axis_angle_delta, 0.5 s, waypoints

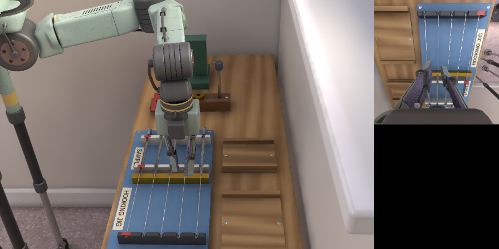R 625 -351 105, 1 0 -100, -99 11 -1, 20. Camera 645 -1151 785, 0 81 -59, 100 -4 -6

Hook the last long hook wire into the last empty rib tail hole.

position: -3.7 0.4 2.4; rotation: 0.53 0.85 0.02 0.3
